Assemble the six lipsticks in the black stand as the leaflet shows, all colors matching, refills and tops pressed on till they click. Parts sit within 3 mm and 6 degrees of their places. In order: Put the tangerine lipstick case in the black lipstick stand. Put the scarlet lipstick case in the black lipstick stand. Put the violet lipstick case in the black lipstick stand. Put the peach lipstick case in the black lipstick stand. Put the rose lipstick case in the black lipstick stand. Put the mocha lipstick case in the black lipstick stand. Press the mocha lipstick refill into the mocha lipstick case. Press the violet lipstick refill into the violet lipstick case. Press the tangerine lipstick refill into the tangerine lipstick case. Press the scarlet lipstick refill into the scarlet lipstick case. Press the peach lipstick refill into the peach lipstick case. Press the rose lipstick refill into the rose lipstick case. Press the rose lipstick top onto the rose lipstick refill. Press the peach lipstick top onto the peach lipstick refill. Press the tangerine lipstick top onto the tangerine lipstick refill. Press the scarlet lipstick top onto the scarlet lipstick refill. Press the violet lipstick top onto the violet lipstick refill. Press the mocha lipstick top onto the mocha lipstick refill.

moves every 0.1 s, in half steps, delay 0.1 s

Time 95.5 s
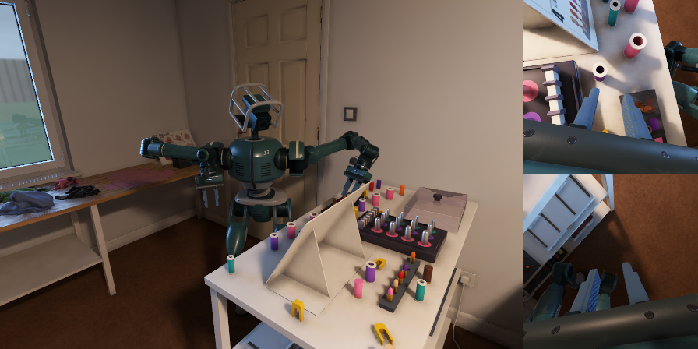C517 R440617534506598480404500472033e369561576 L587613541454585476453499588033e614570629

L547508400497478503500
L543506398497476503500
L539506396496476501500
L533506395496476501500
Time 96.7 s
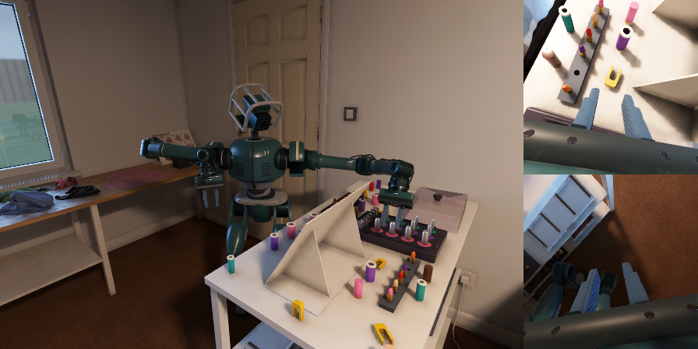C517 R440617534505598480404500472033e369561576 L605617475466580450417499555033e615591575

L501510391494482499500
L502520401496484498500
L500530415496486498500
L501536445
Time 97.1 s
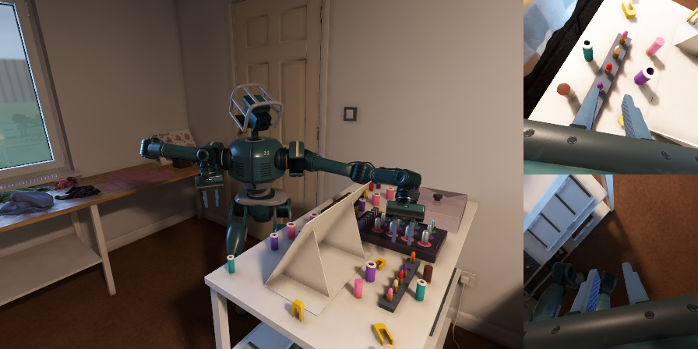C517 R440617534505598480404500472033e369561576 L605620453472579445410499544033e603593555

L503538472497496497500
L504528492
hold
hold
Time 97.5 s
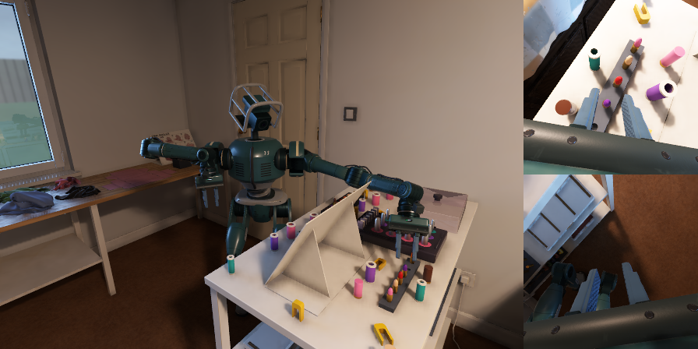C517 R440617534505598480404500472033e369561576 L605628446475578443409500540033e597594548

hold
hold
L500514497
L502528496
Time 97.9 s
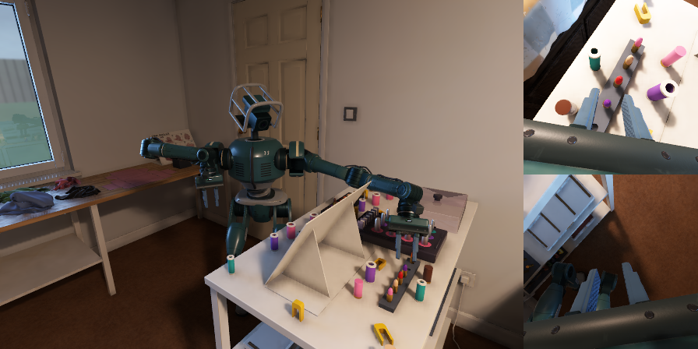C517 R440617534506598480404500472033e369561576 L605628446475578443408500540033e597594548

L500536497
L500534497
L500532500
L500530500
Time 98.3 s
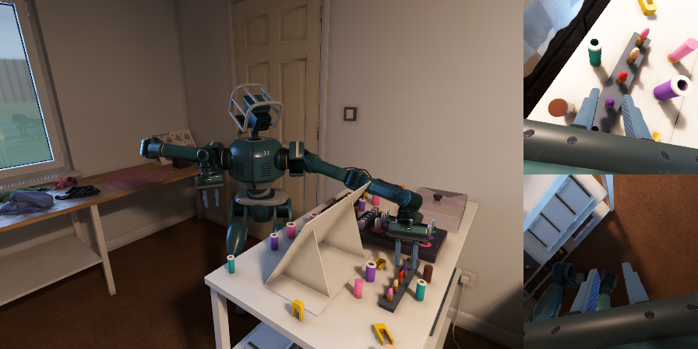C517 R440617534506598480404500472033e369561576 L605635445475578443408500540033e596597548

L500522500
L500514500
hold
hold
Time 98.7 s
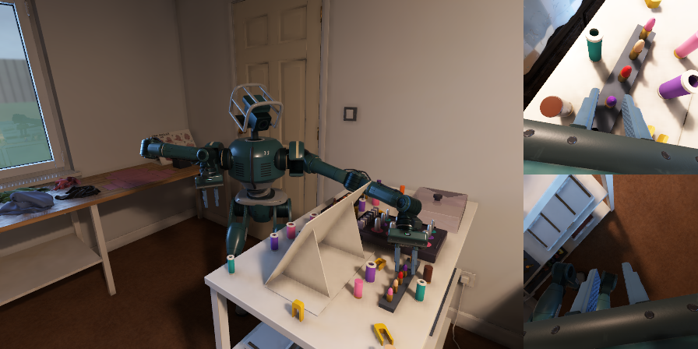C517 R440617534506598480404500472033e369561576 L605639445475578443408500540033e595599548

hold
L500500500498500501474
hold
hold
hold
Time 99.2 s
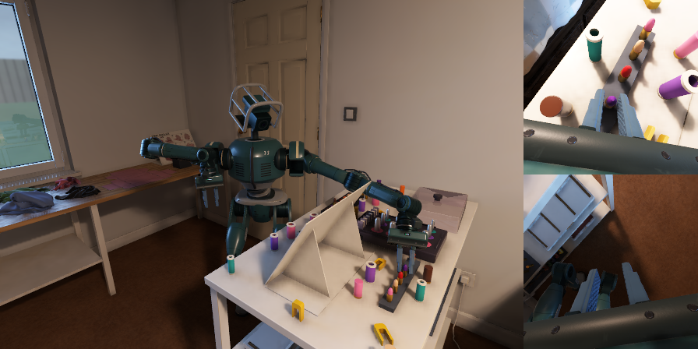C517 R440617534506598480404500472033e369561576 L605639445475577442408500540016e596599548

hold
hold
L500492500
L501474502
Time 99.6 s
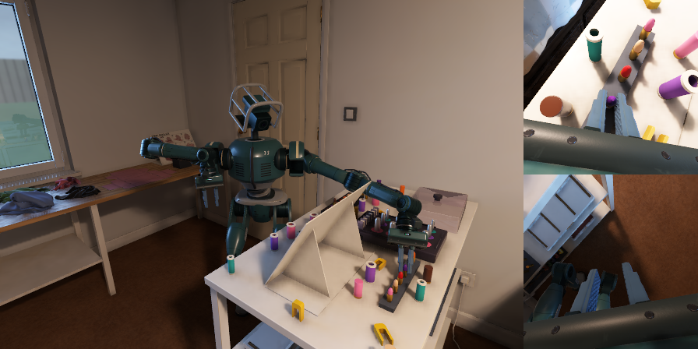C517 R440617534506598480404500472033e369561576 L605639445475578442408500540013e596599548

L500456513
L499446537500504500500
L499446562501508502500e557482567
L499450584501510502500
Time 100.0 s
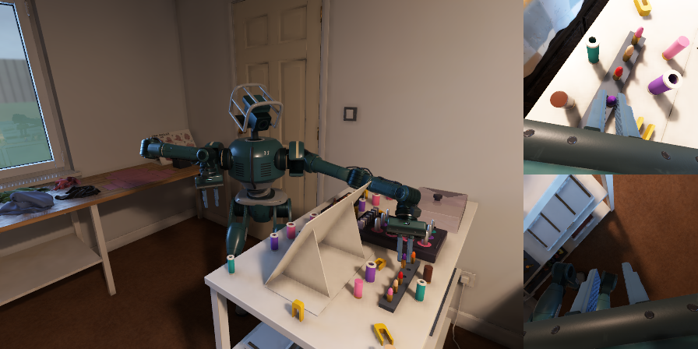C517 R440617534506598480404500472033e369561576 L605630450474578442409501542013e600597552

L497458598501510502500
L495464602501512502500
L497466603501514502500
L498470605503514503500
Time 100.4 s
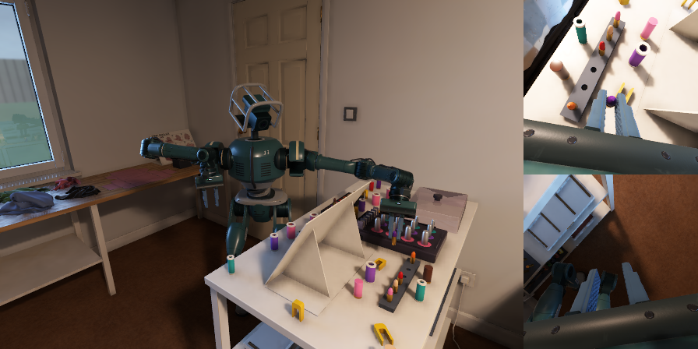C517 R440617534506598480404500472033e369561576 L605620470470578444412501548013e613593571

L498472608503514503500
L498476608501516502500
L499480609501516502500
L499486609501516502500e503450601
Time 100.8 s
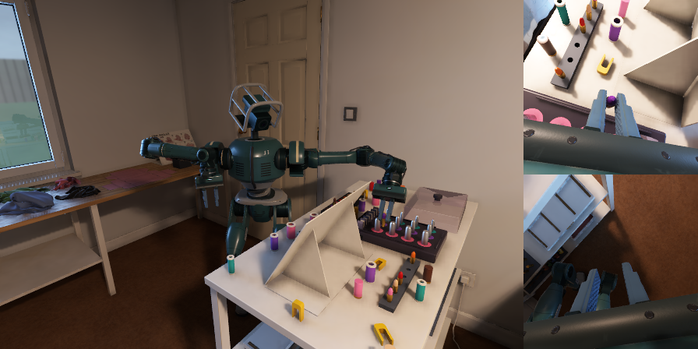C517 R440617534506598480404500472033e369561576 L604615492465578448418501557013e620582592

L498490608501516502500e494456598
L496494609500516503500e487462595
L497498611501516502500e482470595
L499500609501514502500
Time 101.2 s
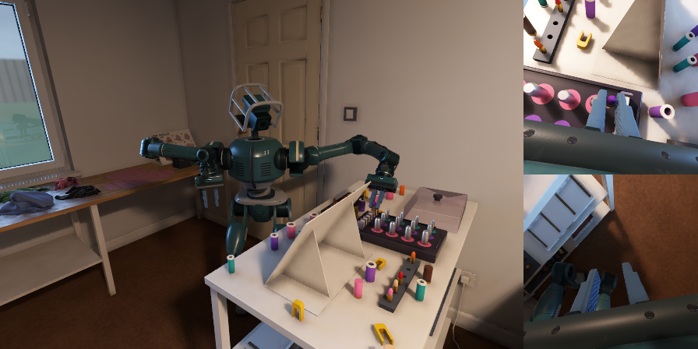C517 R440617534506598480404500472033e369561576 L603613515459578452424500565013e619572613

L499504609501514502500
L499506609500514500500
L498506605500512500500
L498506599501510502500
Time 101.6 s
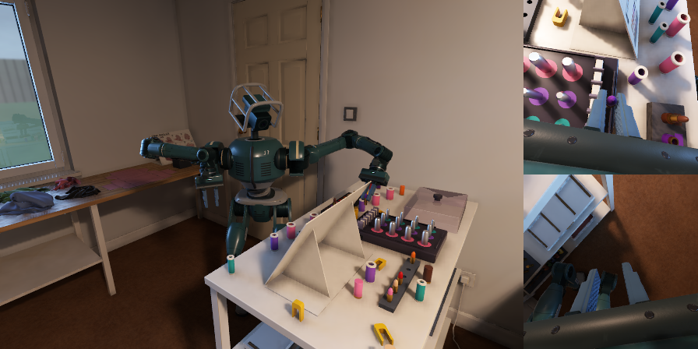C517 R440617534506598480404500472033e369561576 L603613538455578456431501572013e613568632

L500506585501508502500e463508569
L501504564
L499502540500504500500
L498502517
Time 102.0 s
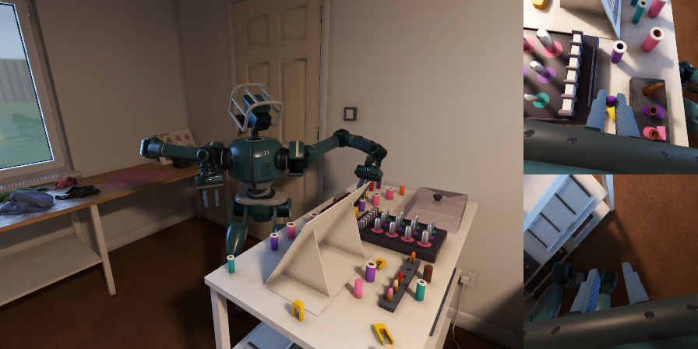C517 R440617534506598480404500472033e369561576 L603614554453578458434500575013e605569647

L501502504
hold
hold
B501499502
B506494510
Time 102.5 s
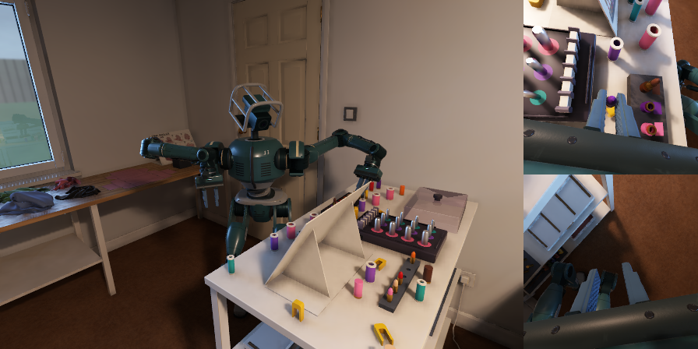C517 R440617534506598480404500472033e369561576 L603615555452578459434500575013e604569648

B513488521
B520481531
B525476540
B530471548
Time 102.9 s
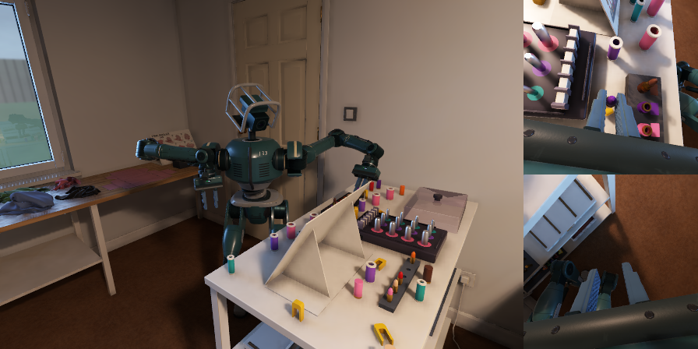C517 R440617529506598480405499468033e367561566 L602615557454578457431500573013e598569650

B533468554
B536467557
B537467558
B536467557
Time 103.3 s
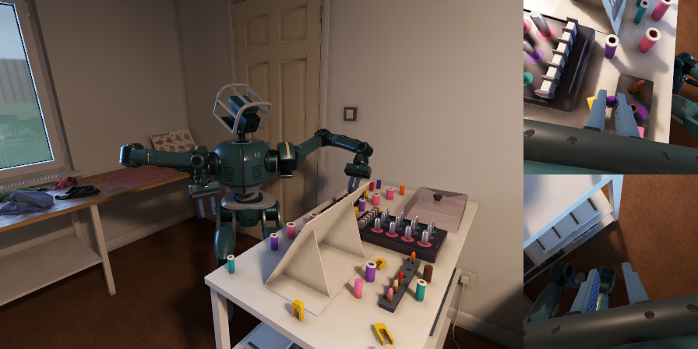C517 R440617509510598481412500453033e362561536 L596615563462578450420500560013e578569654

B534468555
B530471549
B526476541
B520481533
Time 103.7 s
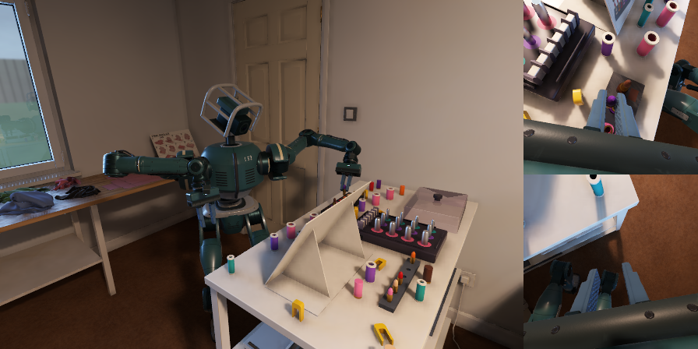C517 R444617490512598483420500439033e363561504 L589615568471578444412500547013e557569655

B514487523
B507493512
hold
hold
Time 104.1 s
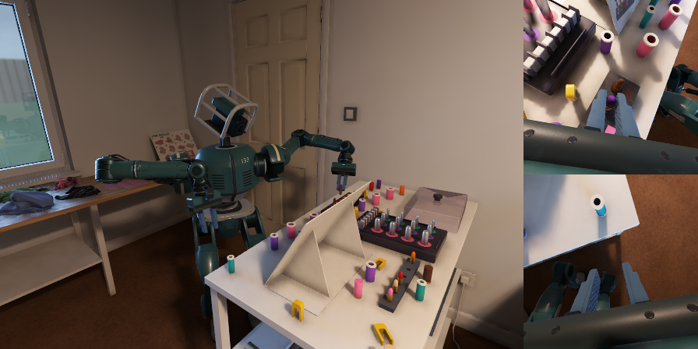C517 R447617482514598484425500434033e365561490 L586615570475578442409500540013e548569655

hold
hold
hold
L494504499
L490510498
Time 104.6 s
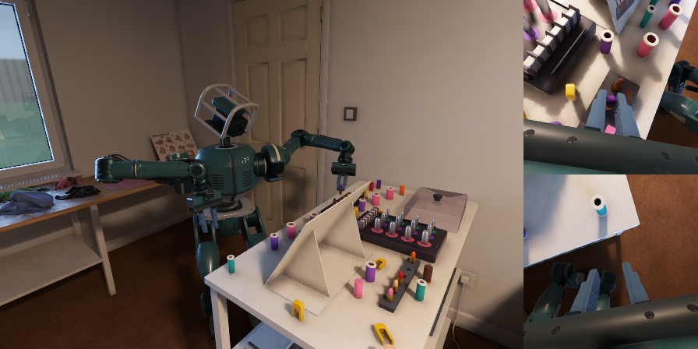C517 R447617482514598484425500434033e365561490 L586615570475578442409500540013e548569655

L492516499
L497520500
L500526500
L499530498
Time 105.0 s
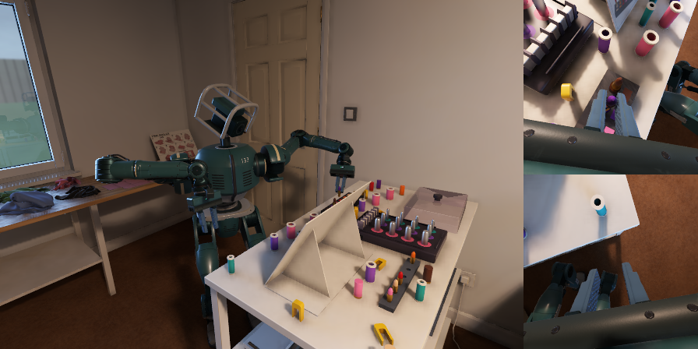C517 R447617482514598484425500434033e365561490 L585618570475578442409500540013e547570655

L499524498
L500516500
hold
hold
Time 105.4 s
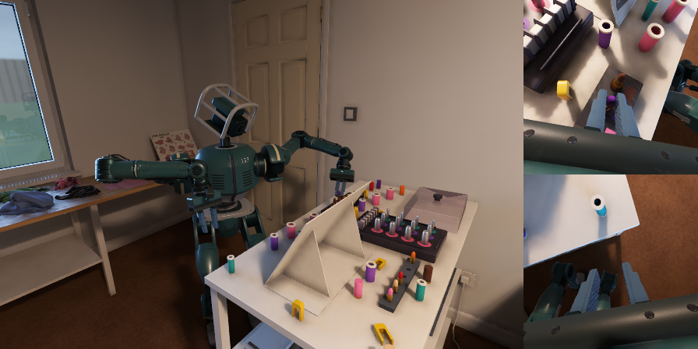C517 R447617482514598484425500434033e365561490 L585623569474578442409500540013e548571655

L500500500
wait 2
L501502502
L501506502
L501510502
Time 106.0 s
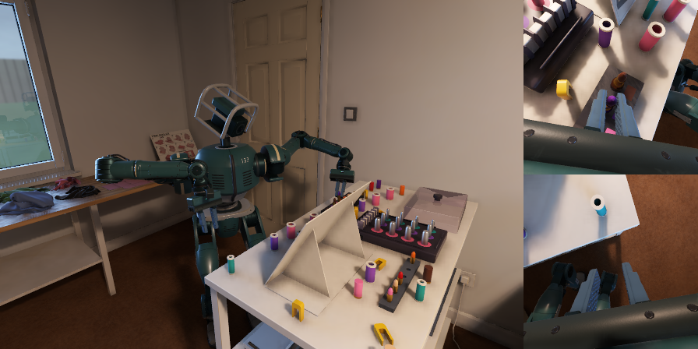C517 R447617482514598484425500434033e365561490 L585623570475578442408500540013e548571655

L500510500
L500510500
L500510500
L500512500
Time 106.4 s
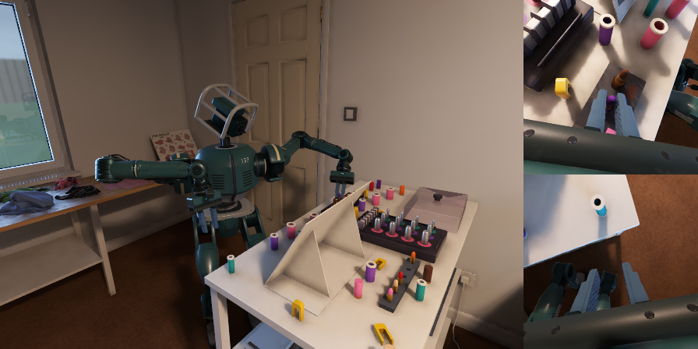C517 R447617482514598484425500434033e365561490 L585626570475578442409500540013e548571655

L500512500
L500510500
L500510500
L500510500
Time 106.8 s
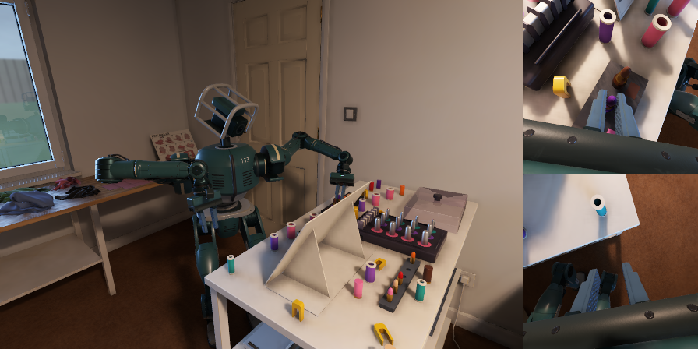C517 R447617482514598484425500434033e365561490 L585628570475578442408500540013e549572655

L500512500
L500518500
L500522500
L503500500
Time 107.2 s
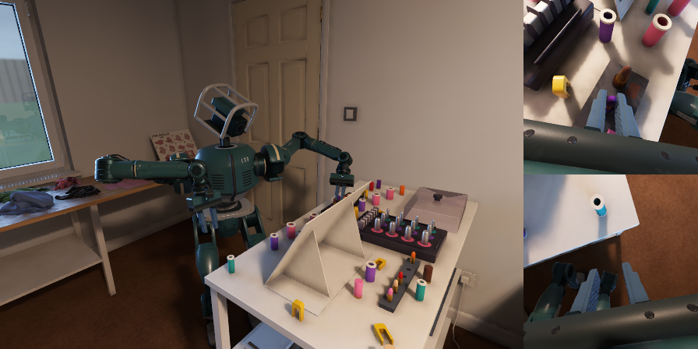C517 R447617482514598484425500434033e365561490 L585628570475577441408501540013e549572655

L501500502
L500500500
hold
hold
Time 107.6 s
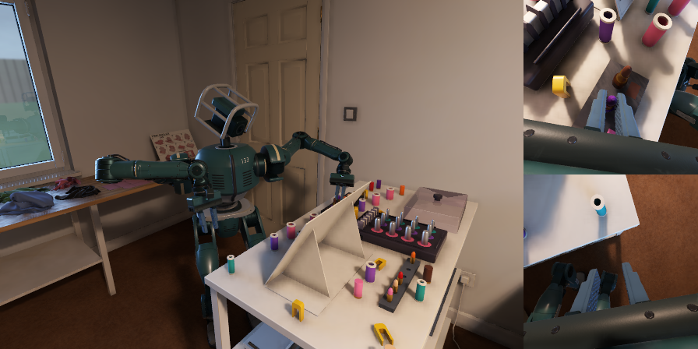C517 R447617482514598484425500434033e365561490 L585628570475578442408500540013e549572655

hold
L500500500500500500519
hold
hold
hold
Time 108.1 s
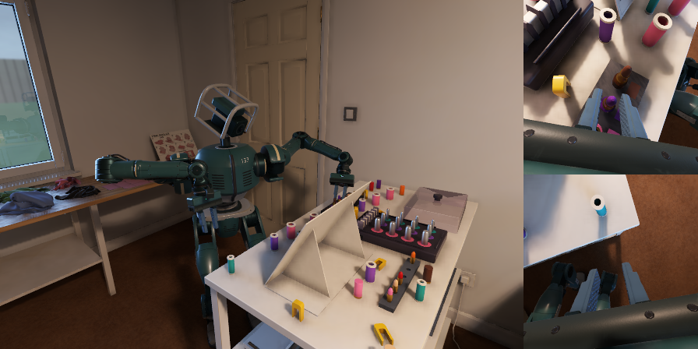C517 R447617482514598484425500434033e365561490 L585628570475578442408500540030e549572655

L500496500
L500482500
L500464500
L503446497
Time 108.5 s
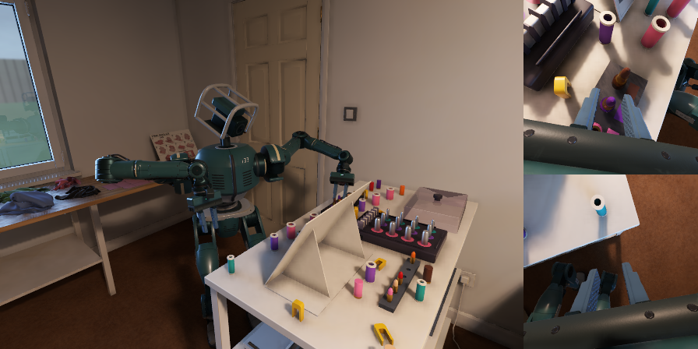C517 R447617482514598484425500434033e365561490 L585626570475578442409500540032e549571655

L507442487497500503500
L518452459491500505500
L528468430485500507500
L538484410482500510500
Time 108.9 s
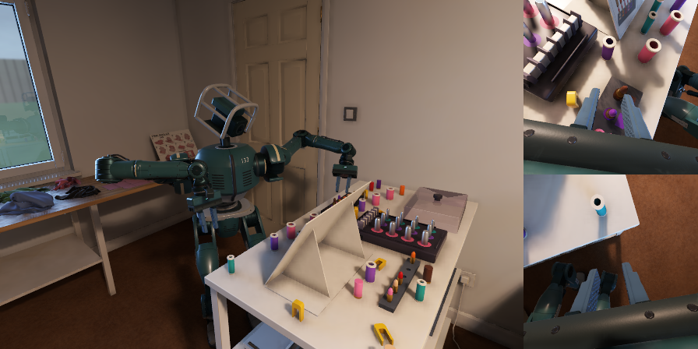C517 R447617482514598484425500434033e365561490 L587616566473576440409500540032e550570653

L542492399480498511500
L542500396483498511500
L542502396485498510500
L542504396488496507500
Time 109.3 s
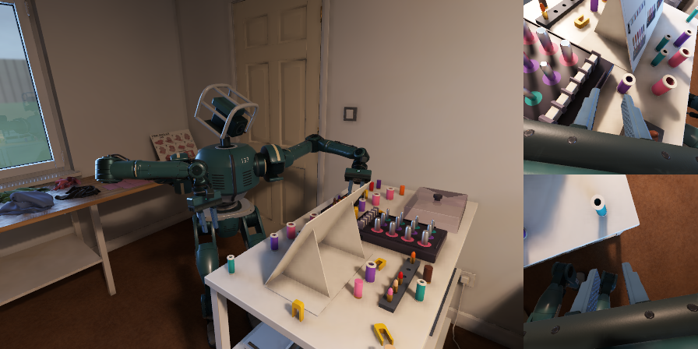C517 R447617482514598484425500434033e365561490 L596614543468564430409497540032e566574642

L539504396489494506500
L539504396494494505500
L540504397498492504500
L540502397504492502500
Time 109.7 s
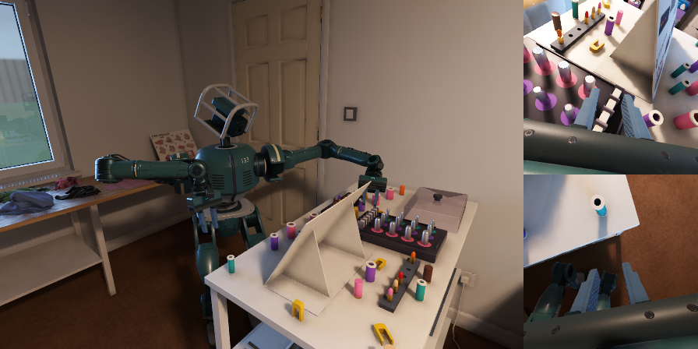C517 R447617482514598484425500434033e365561490 L605614521467558425407495538032e579580626

L537502397508490504500
L539500396511488504500
L537500397513486500500
L535502397517482496500e516512389
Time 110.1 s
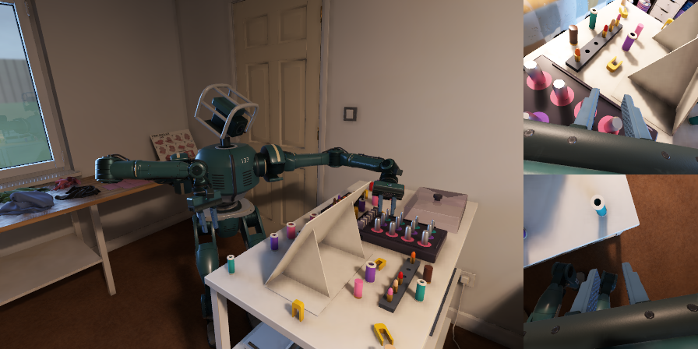C517 R447617482514598484425500434033e365561490 L613615500469561427405489531032e587586605

L530506398521478494500e504500391
L525508407522474489500e497496399
L520514420523472487500
L516516428524472485500
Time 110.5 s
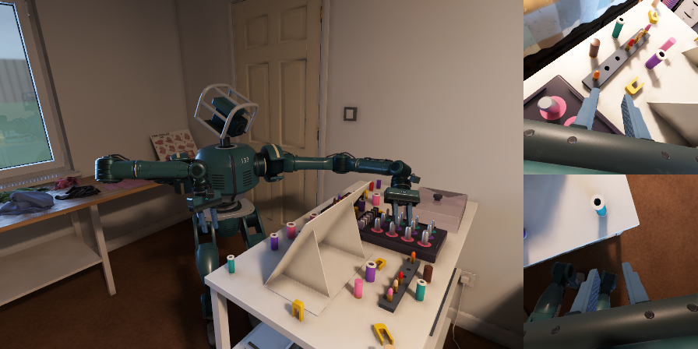C517 R447617482514598484425500434033e365561490 L618617479483573433402490514032e589587581

L514520435524474485500
L512526441524474485500
L509532451521476488500
L504540471515484493500
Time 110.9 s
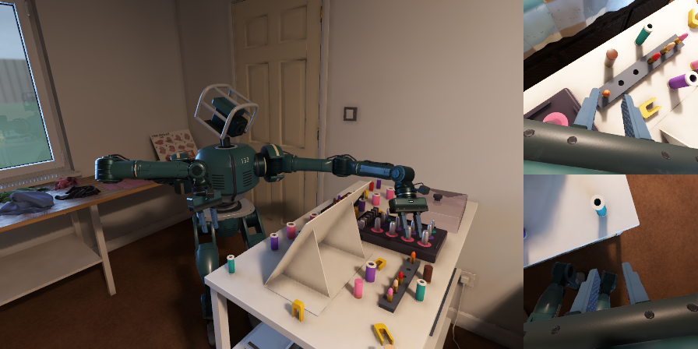C517 R447617482514598484425500434033e365561490 L620621467498583444400496497032e585585563

L503540487507492496500
L503524497
L503508500
hold
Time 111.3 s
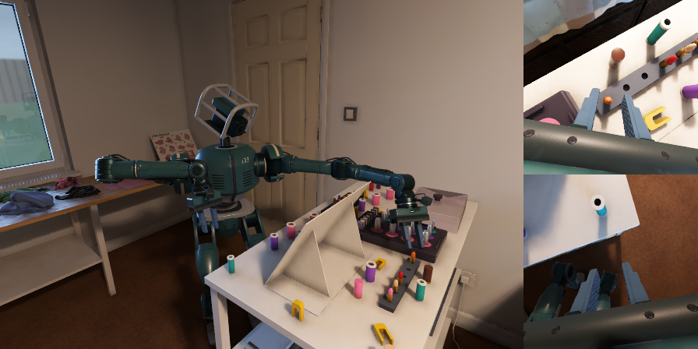C517 R447617482514598484425500434033e365561490 L620628463505587450401499489032e582586556

hold
L500512500
L500526500
L500536500
L500536500
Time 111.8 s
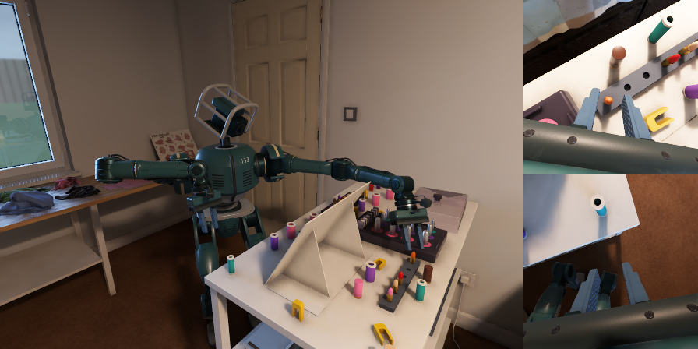C517 R447617482514598484425500434033e365561490 L620631463505587450401500489032e582588556

L500534500
L500530500
L500522500
L500514500
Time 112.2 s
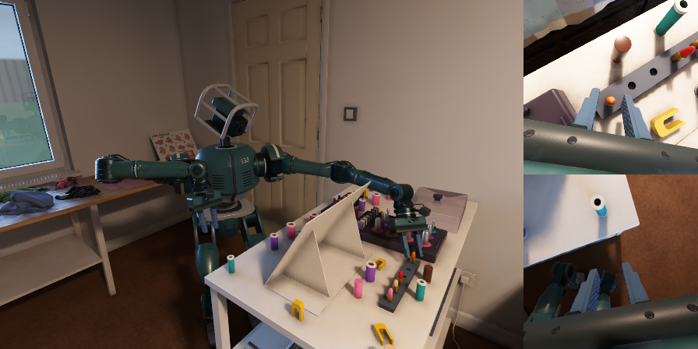C517 R447617482514598484425500434033e365561490 L621638463505587450401500489032e582591556

hold
hold
hold
L500500500502500499474
